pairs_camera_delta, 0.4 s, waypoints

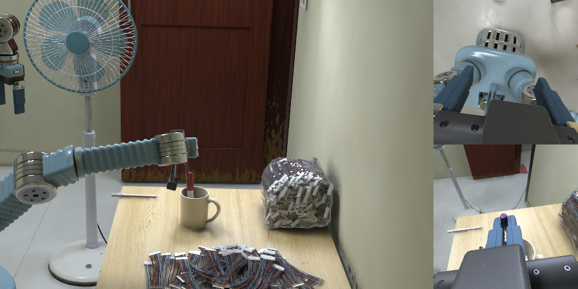R -87 10 1750, 9 0 100, 99 -7 -9, 8. L -595 -114 1913, -4 93 36, 72 28 -63, 94. Camera 1571, 4 -93 -36

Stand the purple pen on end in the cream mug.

R: position x=-1 y=+24 z=+9 rotation rx=-0.1 ry=+0.0 rz=+0.0 grip=-8 | L: position x=+0 y=+0 z=+0
